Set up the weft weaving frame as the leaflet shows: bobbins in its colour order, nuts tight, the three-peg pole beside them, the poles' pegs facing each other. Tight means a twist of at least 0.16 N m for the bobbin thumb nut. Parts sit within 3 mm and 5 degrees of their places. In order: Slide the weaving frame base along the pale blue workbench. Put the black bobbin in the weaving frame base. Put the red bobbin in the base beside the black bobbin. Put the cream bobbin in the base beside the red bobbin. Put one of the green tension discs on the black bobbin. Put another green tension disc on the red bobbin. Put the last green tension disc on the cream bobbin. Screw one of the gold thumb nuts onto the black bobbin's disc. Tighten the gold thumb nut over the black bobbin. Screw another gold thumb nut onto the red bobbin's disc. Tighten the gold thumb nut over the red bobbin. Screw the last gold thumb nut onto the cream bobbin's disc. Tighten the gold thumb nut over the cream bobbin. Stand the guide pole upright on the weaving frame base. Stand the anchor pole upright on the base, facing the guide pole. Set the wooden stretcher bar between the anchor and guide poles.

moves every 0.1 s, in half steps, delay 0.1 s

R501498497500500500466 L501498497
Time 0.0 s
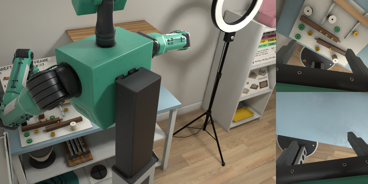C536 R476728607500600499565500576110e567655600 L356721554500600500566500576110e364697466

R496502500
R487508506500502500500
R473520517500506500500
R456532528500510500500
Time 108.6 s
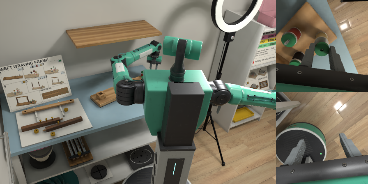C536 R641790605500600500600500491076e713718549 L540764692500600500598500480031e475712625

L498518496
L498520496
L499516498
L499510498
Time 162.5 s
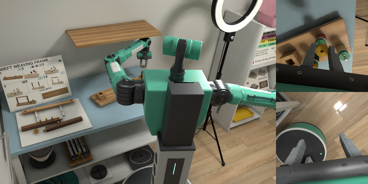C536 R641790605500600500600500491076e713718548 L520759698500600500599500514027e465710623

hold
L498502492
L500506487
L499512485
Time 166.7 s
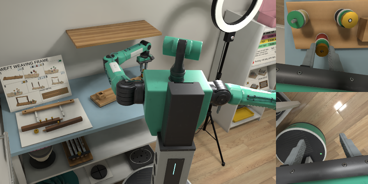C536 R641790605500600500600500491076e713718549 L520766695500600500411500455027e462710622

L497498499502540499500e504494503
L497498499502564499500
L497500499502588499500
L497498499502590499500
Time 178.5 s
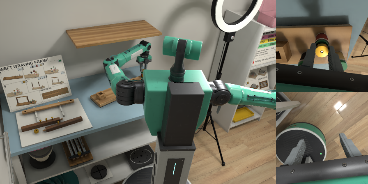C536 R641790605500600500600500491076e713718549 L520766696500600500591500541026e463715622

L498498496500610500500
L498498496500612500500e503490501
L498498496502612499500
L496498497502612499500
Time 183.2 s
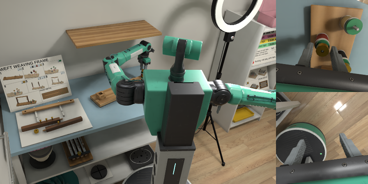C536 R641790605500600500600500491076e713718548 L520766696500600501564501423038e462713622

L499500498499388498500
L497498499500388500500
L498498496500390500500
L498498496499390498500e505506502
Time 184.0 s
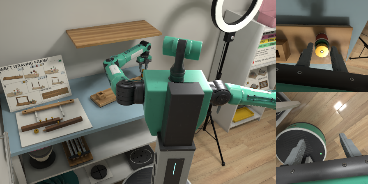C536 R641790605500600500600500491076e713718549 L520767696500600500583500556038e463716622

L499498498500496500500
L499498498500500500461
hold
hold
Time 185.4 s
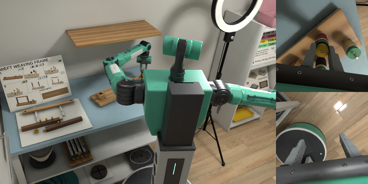C536 R641790605500600500600500491076e713718548 L520767696500600500599500486027e463715622

L497498499500610500500
L497498499502610499500
L497498499502610499500
L497498499503610501500e504490505
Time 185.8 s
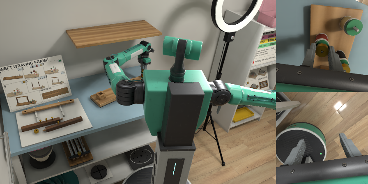C536 R641790605500600500600500491076e713718549 L520767695500600500549500413027e462713622

L497498499503612501500
L497498499503612501500
L497498499503610501500
L497498499502610499500e504494503
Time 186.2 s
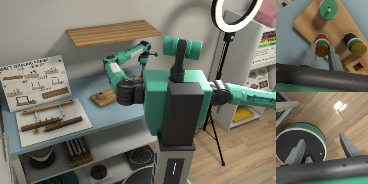C536 R641790605500600500600500491076e713718549 L520767695500600500480500402027e462712622

L497498499502612499500
L497498499502612499500
L497498499502610499500e504494503
L497498499502610499500
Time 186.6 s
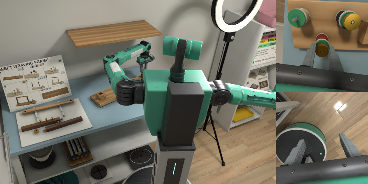C536 R641790605500600500600500491076e713718549 L520767695500600499410499456027e462711622

L497498499502608499500
L497498499502594499500e500492500
L498498501502576499500
L498498501502544499500
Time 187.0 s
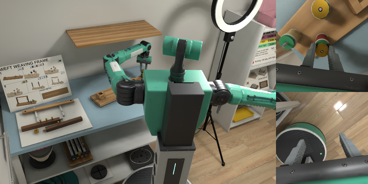C536 R641790605500600500600500491076e713718549 L520767695499600499404500527027e462709622

L498498501502516499500
hold
hold
L499498498500500500500
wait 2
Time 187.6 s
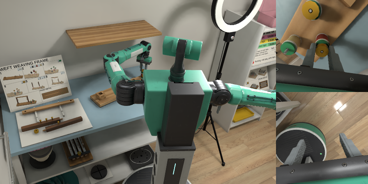C536 R641790605500600500600500491076e713718549 L520767695499600499408499540027e462709622

hold
L499498498500500500500
hold
hold
hold
L499498498500500500512
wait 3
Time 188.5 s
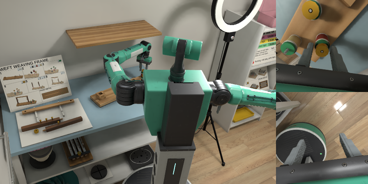C536 R641790605500600500600500491076e713718549 L520767695499600499408499540039e462709622

L498498496502492499500
L497498499502468499500
L497498499502440499500
L497498499499414498500
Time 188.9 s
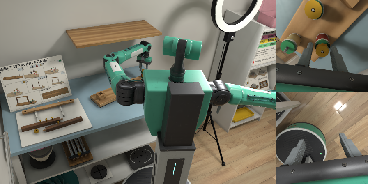C536 R641790605500600500600500491076e713718549 L520767695499600500407499536039e462709622

L496498497499400498500e503502501
L498500496500394500500
L499498498500392500500
L499498498500392500500
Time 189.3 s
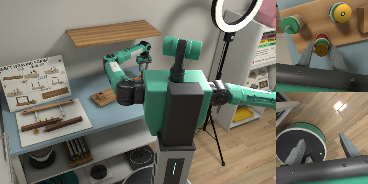C536 R641790605500600500600500491076e713718549 L520767696500600500407500463039e462710622

L498498496500392500500e505504502
L498498496500394500500
L497498499500394500500
L499500498499392498500e508506503
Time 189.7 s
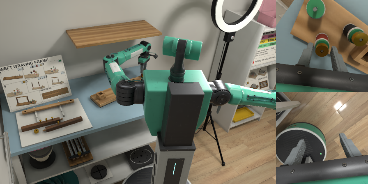C536 R641790605500600500600500491076e713718549 L520767695500600500452500412039e462711622

L499498498499392498500
L496496497500392500500
L498498496500392500500
L499498498500392500500e507506501
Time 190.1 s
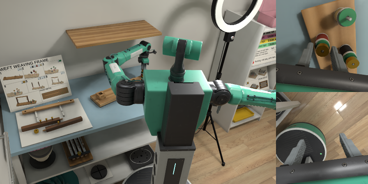C536 R641790605500600500600500491076e713718549 L520767696500600500528500404039e462712622

L499500498499392498500
L499498498499394498500
L498500496500398500500e505502502
L498498496500410500500
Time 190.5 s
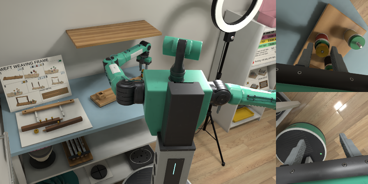C536 R641790605500600500600500491076e713718549 L520767696500600500592500461039e462714622

L497496499500430500500
L499498498500460500500
hold
L498498496
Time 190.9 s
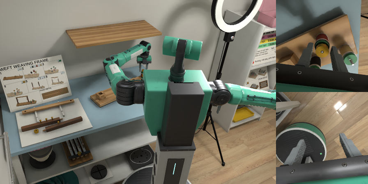C536 R641790605500600500600500491076e713718549 L520767696499600500599500511039e463714622

L496498497500500500461
hold
L499498498
hold
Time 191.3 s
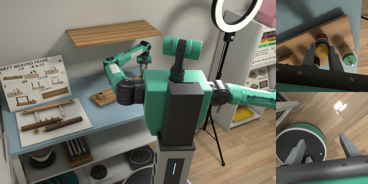C536 R641790605500600500600500491076e713718548 L520767696499600500599501512027e463715622

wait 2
L496498497500530500500
L496498497500562500500
L496498497500588500500
L496498497500604500500e504490503
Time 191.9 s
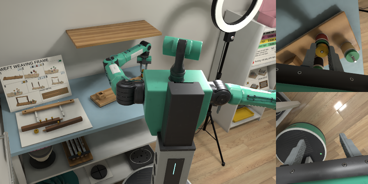C536 R641790605500600500600500491076e713718549 L520767696500600500600500491026e463714622

L496498497500612500500
L496498497500610500500
L496498497500596500500
L496498497500580500500e504490503
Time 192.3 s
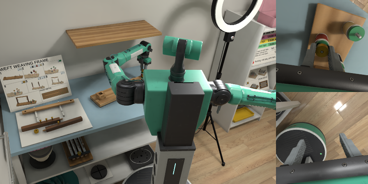C536 R641790605500600500600500491076e713718548 L520767696500600500571500430026e462713622

L496498497500566500500
L496498497500558500500
L496498497500554500500
L497498499502552499500
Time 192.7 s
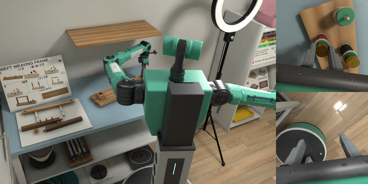C536 R641790605500600500600500491076e713718549 L520767695500600500518500402026e462712622

L497498499502552499500
L497498499500552500500
L496498500501552502500
L496498500503552501500
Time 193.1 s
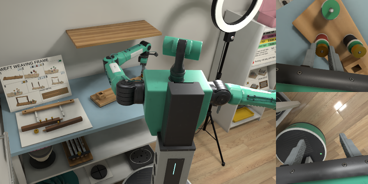C536 R641790605500600500600500491076e713718549 L520767695500600500480500402026e462712622

L496498500502552499500e501492502
L497496499502552499500
L497496499500552500500
L499496498501552502500
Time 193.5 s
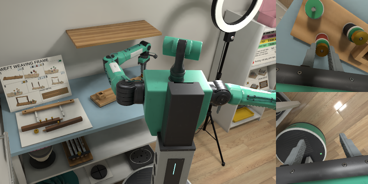C536 R641790605500600500600500491076e713718549 L520767695500600500449500414026e462711622

L499498498502552499500
L498498496500496500500
hold
hold
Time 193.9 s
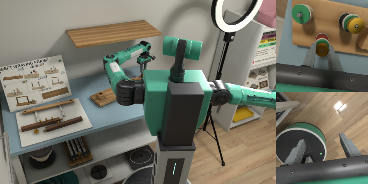C536 R641790605500600500600500491076e713718549 L520767696500600500427500432025e462711622

hold
hold
L498498496500512500500
L498498496500526500500
L498498496500532500500
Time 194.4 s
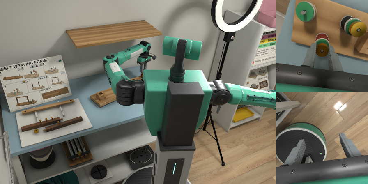C536 R641790605500600500600500491076e713718549 L520767696500600500430500428025e462711622

L498498496500532500500
L498498496500522500500
hold
hold
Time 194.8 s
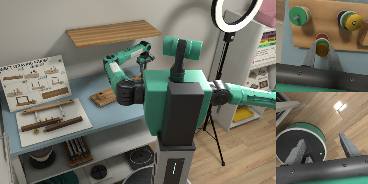C536 R641790605500600500600500491076e713718549 L520767696500600500417500444025e462711622

L498498496500502500515
hold
hold
hold
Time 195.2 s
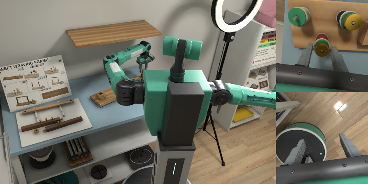C536 R641790605500600500600500491076e713718549 L520767695500600500416499445040e462711622

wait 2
L499490498
L498482496
L493472490502496499500e488482497
L483466477500488500500
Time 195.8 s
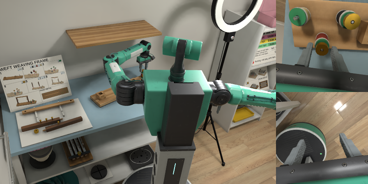C536 R641790605500600500600500491076e713718549 L520765695500600500416500446040e462710622

L469466457500476500500
L455474437500464500504
L438488417499452498500
L429498401499444498500
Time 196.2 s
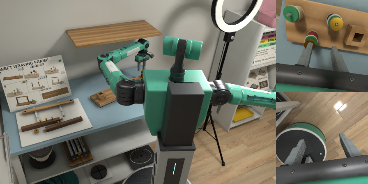C536 R641790605500600500600500491076e713718549 L514759688499600500426500433044e451708618

L422504393498438501500e395512433
L422506391498436501500e401508427
L423508390497436499500e404506419
L422508391497436499500
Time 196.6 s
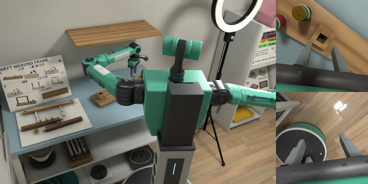C536 R640790605500600500600500491076e713718548 L499760667499600501461500408044e429710605

L421508389497436499500
L420508392497436499500
L415506396498438501500
L410506403498440501500
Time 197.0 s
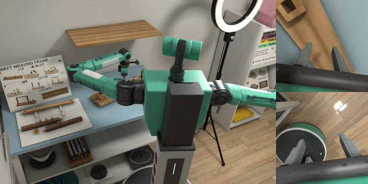C536 R640790605500600500600500491076e713718549 L482761644500600500507500400044e410711585

L402504411500442500500
L395504415499442498500
L393500420499444498500
L394500422498446501500
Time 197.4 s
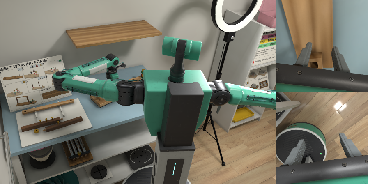C536 R640790605500600500600500491076e713718549 L462763626500600501548501412044e396708559

L394500422498446501500
L392500423498446501500
L392500423500446500500
L392500423500446500500
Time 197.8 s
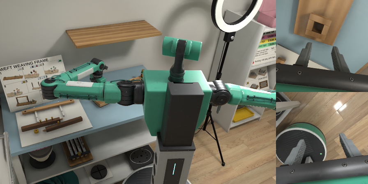C536 R640789605500600500600500491076e713718549 L439763610500600500579500438044e391702530

L394500422500446500500e514468385
L396502421500446500500
L401504417500446500500
L404506410500444500500
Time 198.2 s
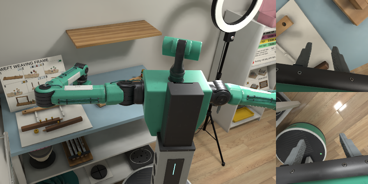C536 R640789604500600500600500491076e713718549 L416763594500600501596500474044e393694504

L408508409500444500500
L412510404498444501500e537476420
L413510402498446501500e539482424
L415510401500446500500e540486430
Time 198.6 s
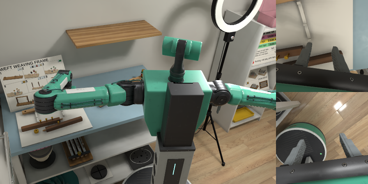C536 R640789604500600500600500491076e713719549 L398765578501600500600499510044e401688485

L414512399500444500500
L415512401500444500500
L415510401500446500500
L419510404500446500500e526498466
